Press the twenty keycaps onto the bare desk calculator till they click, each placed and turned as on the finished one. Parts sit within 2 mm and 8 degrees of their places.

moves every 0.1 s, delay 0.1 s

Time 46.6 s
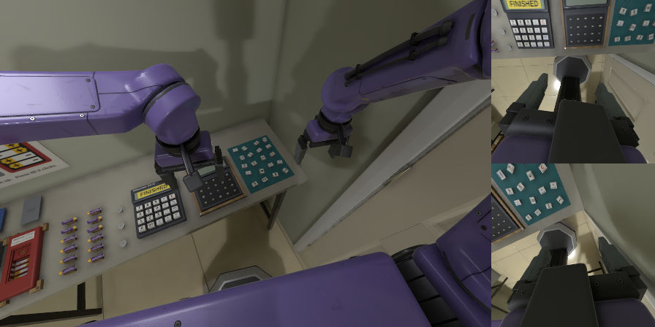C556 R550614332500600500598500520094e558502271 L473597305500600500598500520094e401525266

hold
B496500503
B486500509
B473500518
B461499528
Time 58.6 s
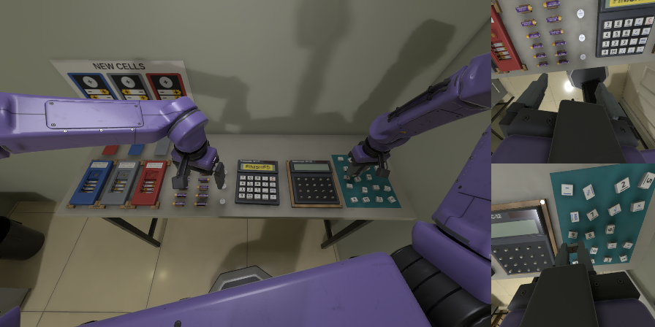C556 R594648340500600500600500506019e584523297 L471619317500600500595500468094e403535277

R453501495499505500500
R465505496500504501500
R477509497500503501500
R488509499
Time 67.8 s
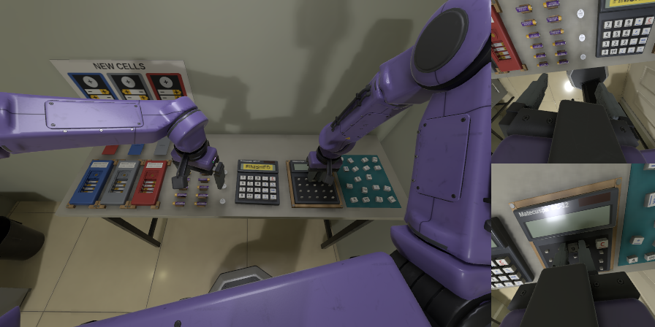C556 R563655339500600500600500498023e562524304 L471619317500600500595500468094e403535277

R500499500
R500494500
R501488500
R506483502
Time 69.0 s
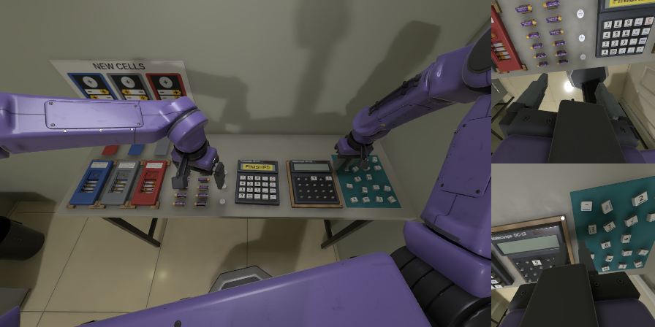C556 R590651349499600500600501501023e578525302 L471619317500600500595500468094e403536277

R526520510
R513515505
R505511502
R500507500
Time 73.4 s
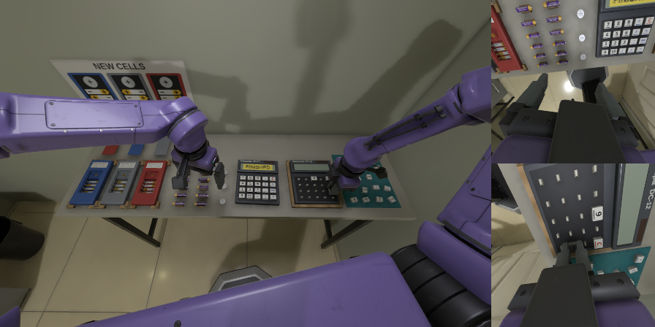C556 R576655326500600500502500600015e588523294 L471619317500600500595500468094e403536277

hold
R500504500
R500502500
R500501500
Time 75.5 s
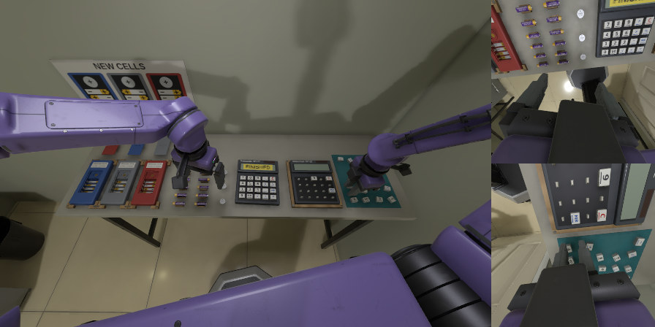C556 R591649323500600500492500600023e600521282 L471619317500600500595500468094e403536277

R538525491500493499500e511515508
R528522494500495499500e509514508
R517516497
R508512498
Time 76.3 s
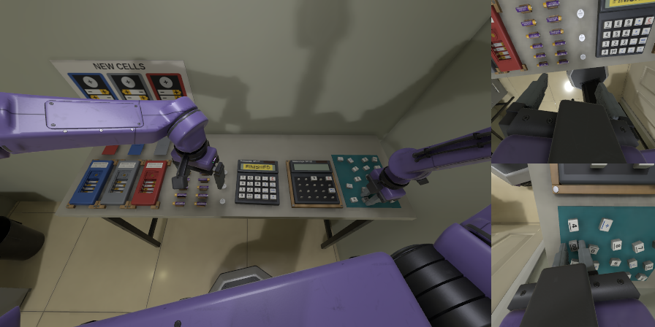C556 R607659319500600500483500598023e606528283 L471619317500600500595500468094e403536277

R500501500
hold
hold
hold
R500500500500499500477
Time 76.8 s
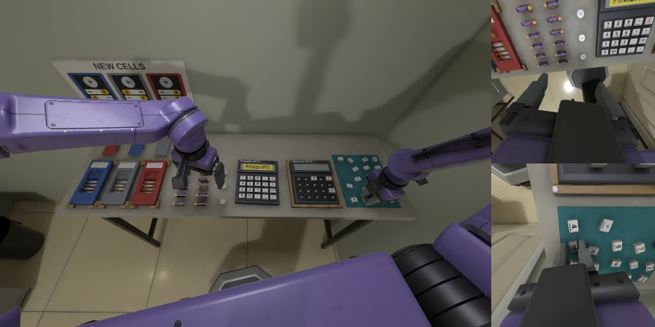C556 R607660319500600500483500598023e606529284 L471619317500600500595500468094e403536277

hold
hold
hold
R500496500
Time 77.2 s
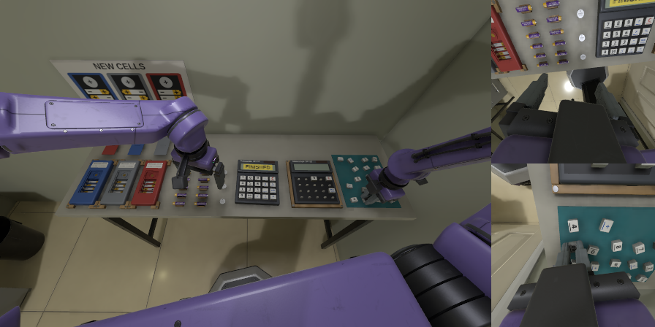C556 R607660319500600500482500598015e606529284 L471619317500600500595500468094e403536277

R499489500
R495483500500501500500
R489480499500502500500
R474479500500503500500
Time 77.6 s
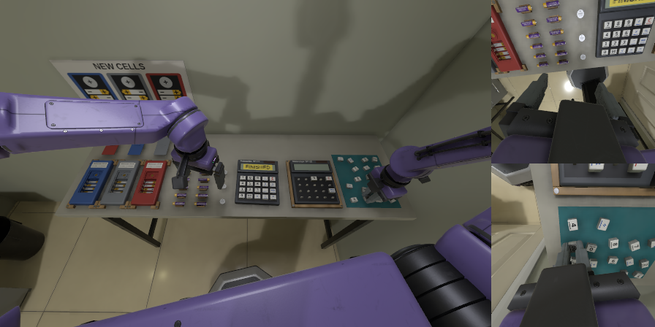C556 R606656319500600500482500598015e606527282 L471619317500600500595500468094e403536277

R456478501500505500500
R442481502500506500500
R436489501499507500500
R434496500499507501500
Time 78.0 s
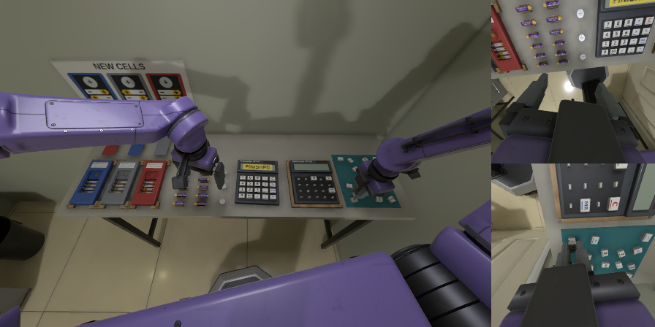C556 R591649320501600500488500599015e596519283 L471619317500600500595500468094e403536277

R433500500500507501500
R436500500500507501500
R440500500500506501500
R450503499500505501500
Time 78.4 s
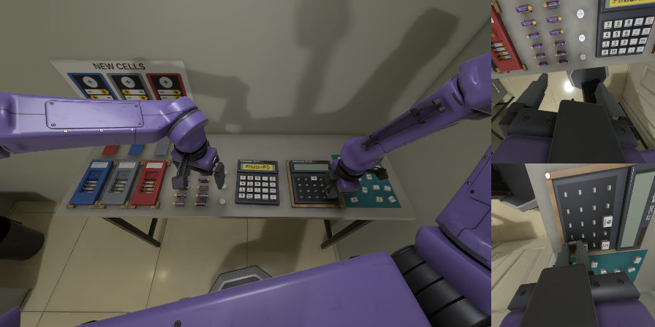C556 R569648320501600500497500600015e579515290 L471619317500600500595500468094e403536277

R464508500500504501500
R478510500
R490509501
hold
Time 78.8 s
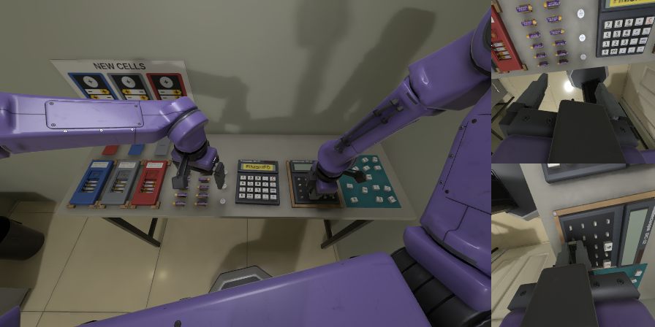C556 R557651320500600500501500600015e568516295 L471619317500600500595500468094e404536277

hold
hold
hold
R500501500
hold
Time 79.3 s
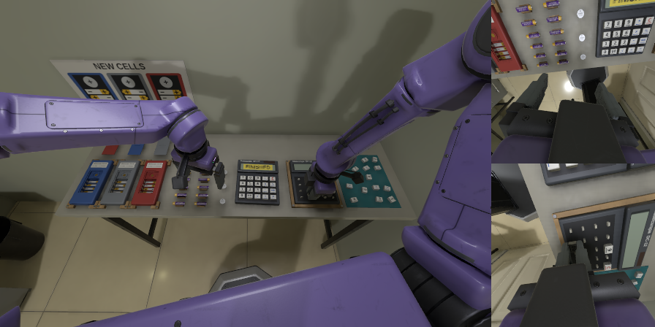C556 R556651321500600500501500600015e567517296 L471619317500600500595500468094e403536277

hold
hold
R500502499
R500505499
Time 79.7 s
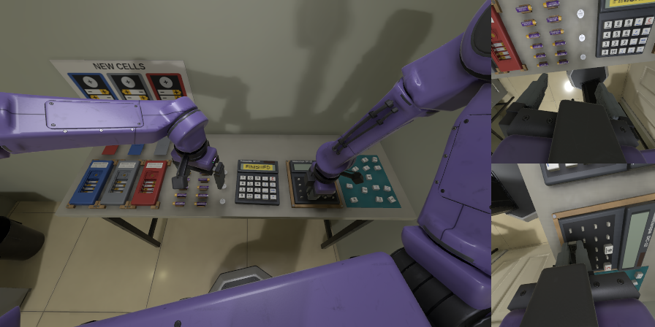C556 R556652321500600500501500600015e567517296 L471619317500600500595500468094e403536277

R500507500
R500508500
R500509500
R500511500
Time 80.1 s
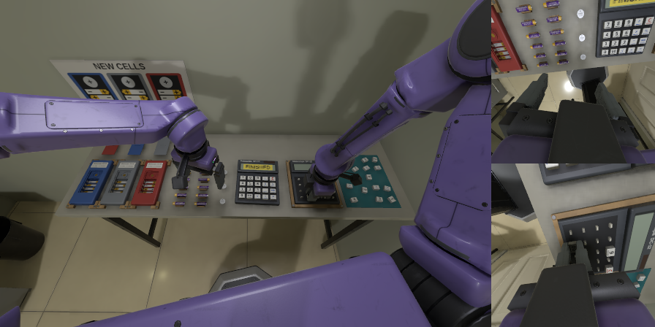C556 R556654320500600500501500600015e566518298 L471619317500600500595500468094e403536277

R500508500
hold
R500504500
R500502500
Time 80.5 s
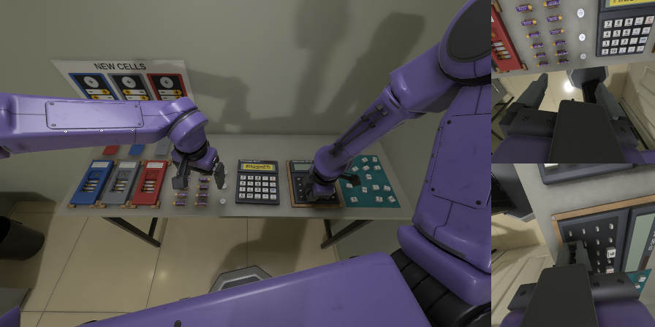C556 R556655321500600500501500600015e565520300 L471619318500600500595500468094e404536278

hold
R500501500
hold
hold
R500501500500500500510
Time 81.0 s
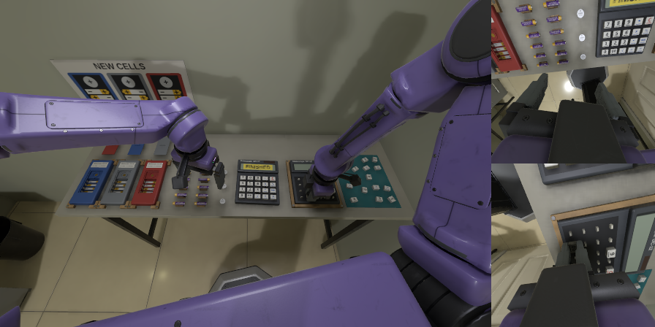C556 R556655321500600500501500600015e565519299 L471619317500600500595500468094e403536277

R500501500500500500508
hold
hold
R500499500
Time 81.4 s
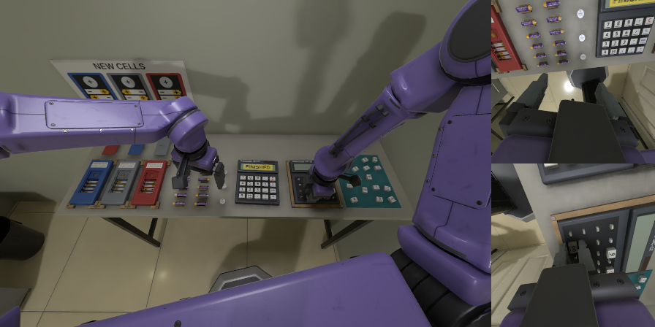C556 R556655320500600500501500600023e565519299 L471619317500600500595500468094e403536277

R500494500
R501488500
R507484500
R517483499500498500500
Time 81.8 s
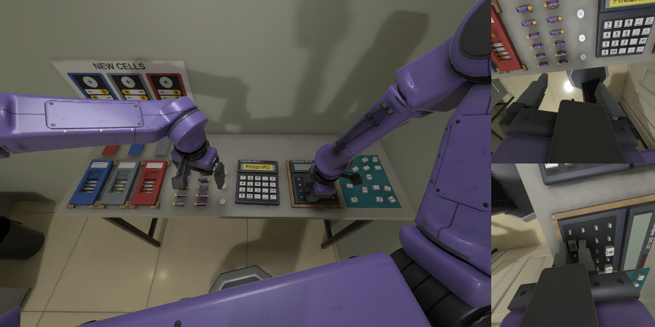C556 R556653321500600500501500600023e566518298 L471619317500600500595500468094e403536277

R536488499500496500500
R553494499500494500500
R564498500500493500500
R567502499500493500500
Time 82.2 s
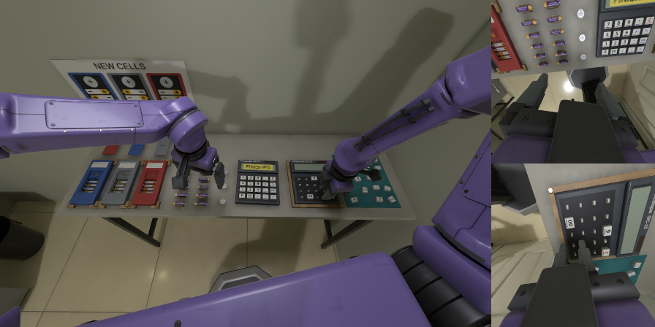C556 R570649320500600500496500600023e577515292 L471619317500600500595500468094e404536277

R563512498500493500500
R556521498500494499500
R543524498500495499500
R530521500
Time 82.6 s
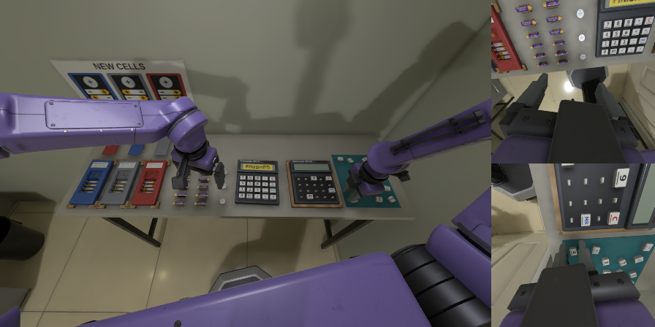C556 R590653320499600500488500599023e594520287 L471619317500600500595500468094e403536277

R516516500500498499500
R507511500
R502507500
R500504500
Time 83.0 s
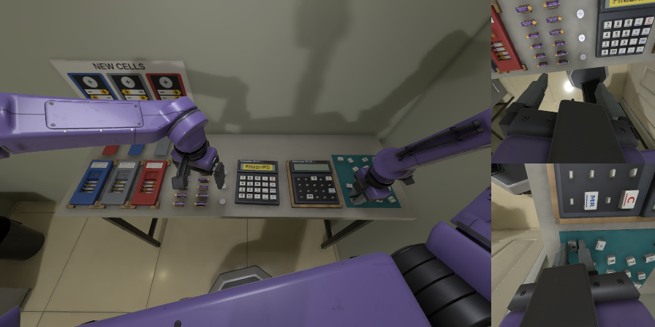C556 R596659320500600500486500599023e599525289 L471619317500600500595500468094e403536277

R500503500
hold
hold
hold
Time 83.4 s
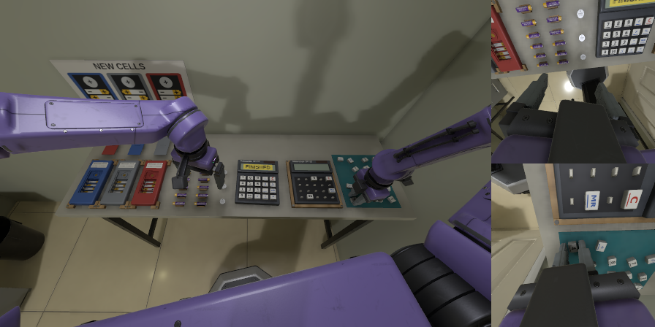C556 R596660320500600500486500599023e598526290 L471619317500600500595500468094e403536277

hold
R500500500500500500477
hold
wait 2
R500496500
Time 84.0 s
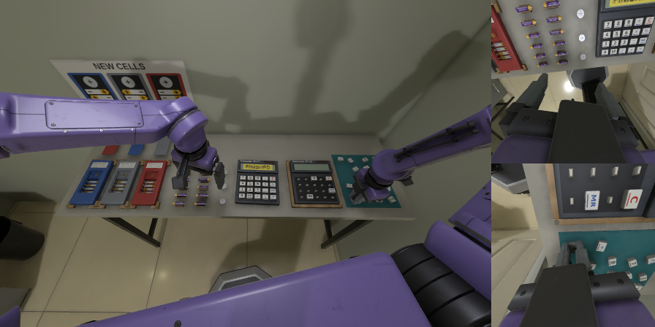C556 R596660320500600500486500599015e598526290 L471619317500600500595500468094e403536277

R499489500
R496483501
R489480502500501500500
R476479506500503500500
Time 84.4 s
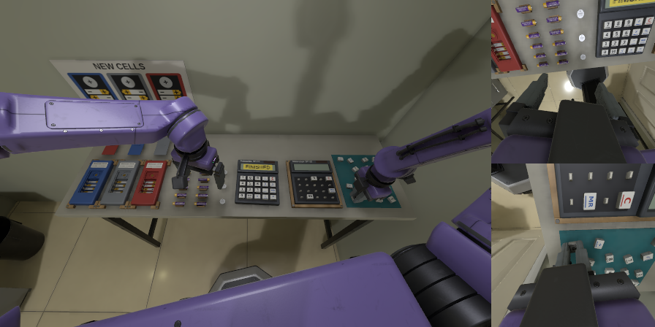C556 R596656320500600500486500599015e598524288 L471619317500600500595500468094e403536277

R460478511500504500500
R447482515499505500500
R440489515499505500500
R438496515500506501500
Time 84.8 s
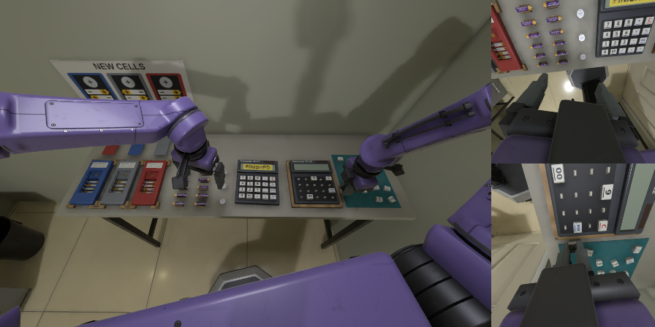C556 R582649324501600500491500600015e590519288 L471619317500600500595500468094e403536277

R438499516500506501500
R441500516500506501500
R445500514500505501500
R454503512500504501500
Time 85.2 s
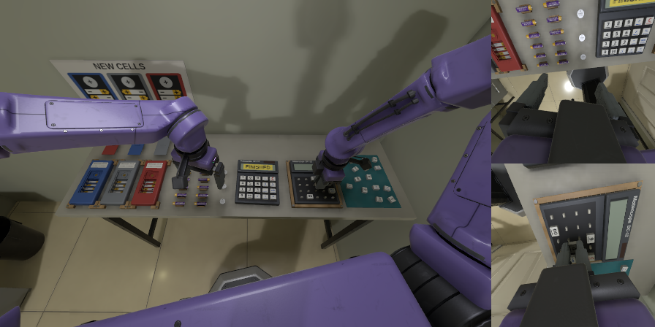C556 R561648329501600500498500600015e575518295 L471619317500600500595500468094e403536277

R466508509500503501500
R480510506
R491508503
R497505501
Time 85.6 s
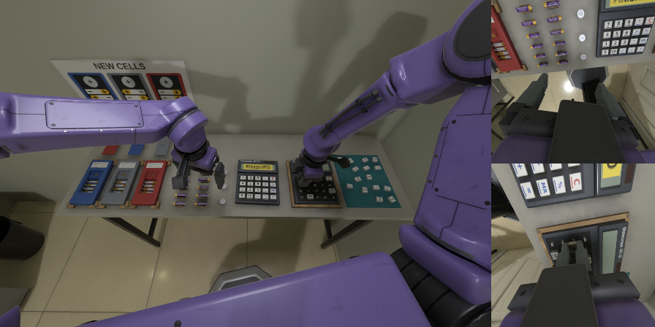C556 R550651332500600499501501600015e566520300 L471619317500600500595500468094e404535277

hold
hold
R500500500
hold
hold
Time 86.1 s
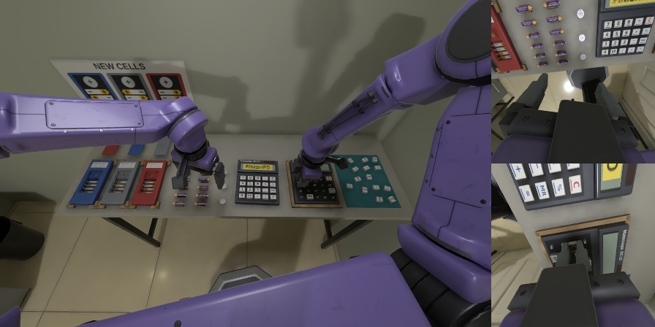C556 R549652333500600500501500600015e566521301 L471619317500600500595500468094e404536277

R501503500
R501505500
R501507500
R500507500
R500510500
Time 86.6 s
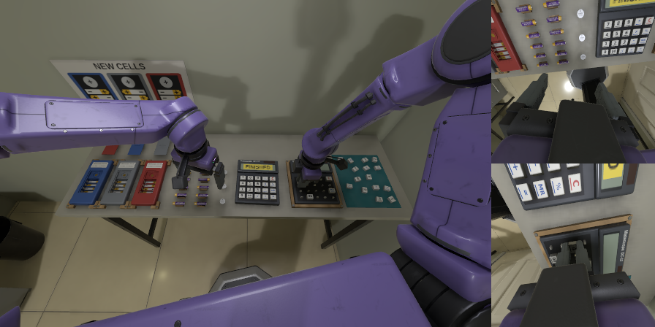C556 R550653333500600499501501600015e565522302 L471619317500600500595500468094e403536277

R500511500501500500500
R500508500
hold
R500505500
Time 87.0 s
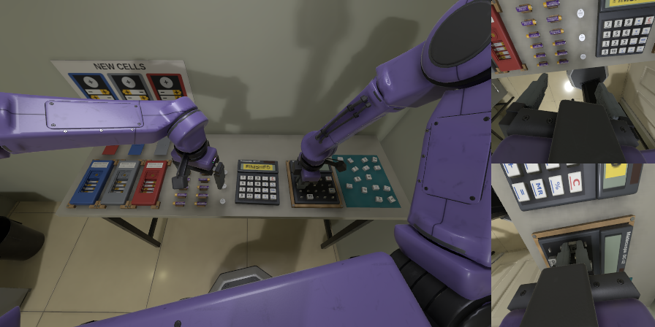C556 R550655333500600501501499600015e564523304 L471619318500600500595500468094e404536278

R500502500
hold
hold
R500501500
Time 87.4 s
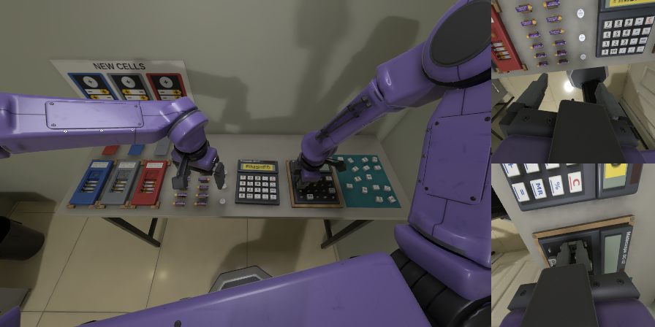C556 R550655333500600500501500600015e564523303 L471619317500600500595500468094e403536277

hold
hold
R500501500500500500512
hold
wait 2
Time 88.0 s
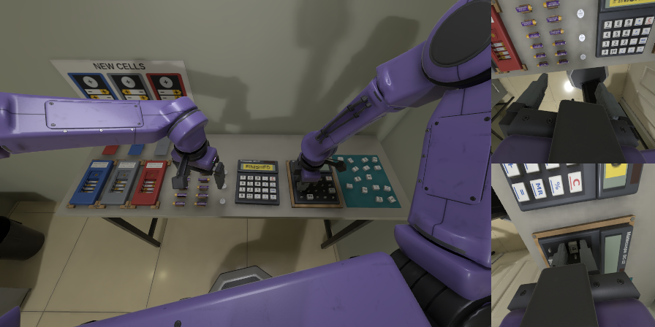C556 R550655333500600500501500600027e564523303 L471619317500600500595500468094e403536277

hold
R500494500
R501488501
R507483503500499500500
R515483508500497500500
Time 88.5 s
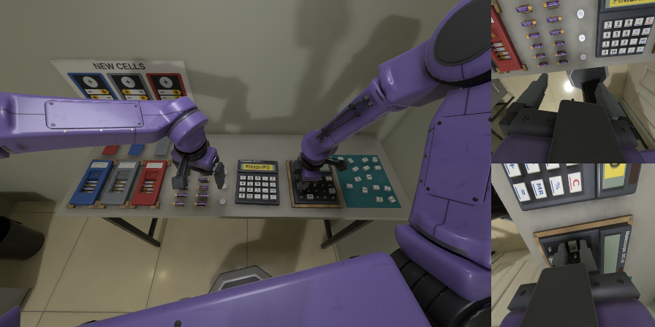C556 R550653333500600500501500600027e565522302 L471619317500600500595500468094e403536277

R531488516500494500500
R546494525500491500500
R557499530499490500500
R560500531499489500500
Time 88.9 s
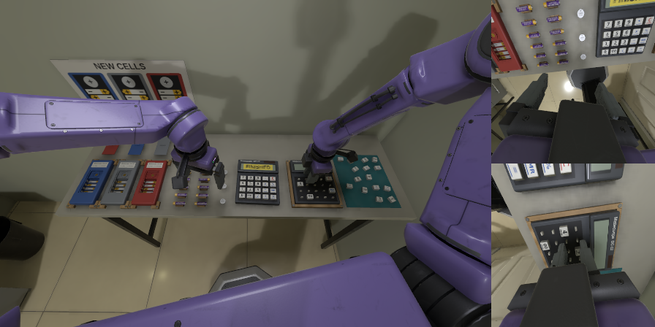C556 R559649338500600501495499600027e575521299 L471619317500600500595500468094e404536277

R561501531500489500500
R560500531501488499500
R560500531501488499500
R560502531500489499500
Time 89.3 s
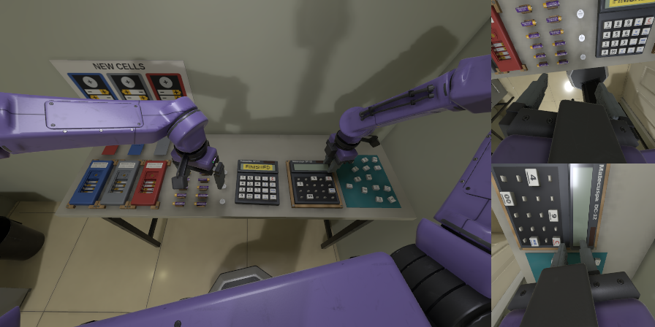C556 R580649348499600500482500598027e592528297 L471619317500600500595500468094e403536277

R556511530500490499500
R550521527500491500500
R538524520501493500500
R526521514501495500500
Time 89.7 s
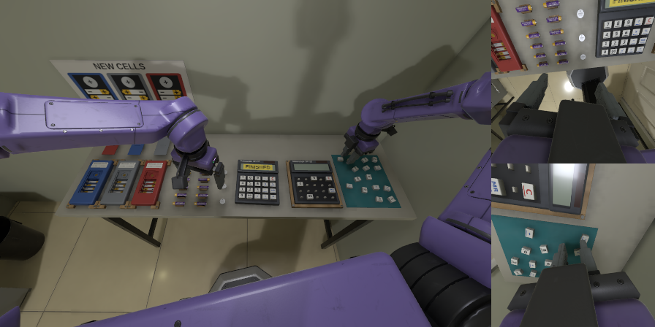C556 R599652359500600499469501595027e602539298 L471619317500600500595500468094e403536277

R513515508
R504511504501499499500
R500507501
R499504500
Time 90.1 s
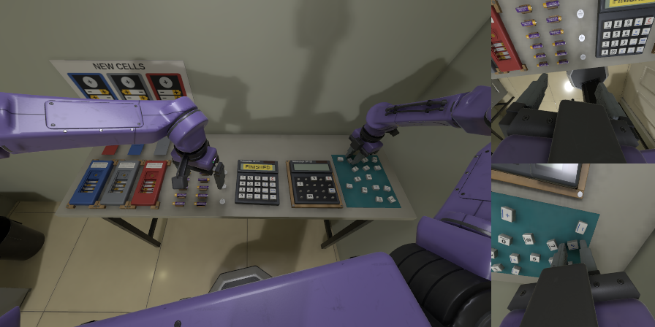C556 R606658362500600500465500594027e605547300 L471619317500600500595500468094e403536277

R499502500
hold
R500501500
hold
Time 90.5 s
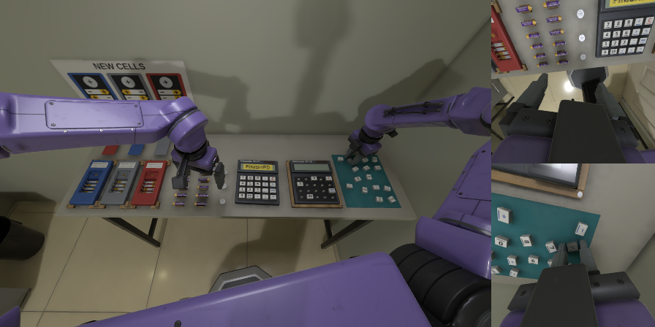C556 R606660362500600500465500594027e604547301 L471619317500600500595500468094e403536277

hold
hold
R500500500500500500473
hold
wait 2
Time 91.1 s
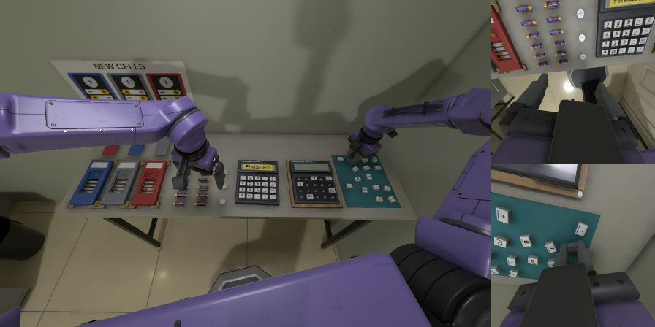C556 R606660362500600500465500594019e604548301 L471619317500600500595500468094e403536277

R499498500
R499492500
R499486499500501500500
R497483496500507500500
R492483491500515500500
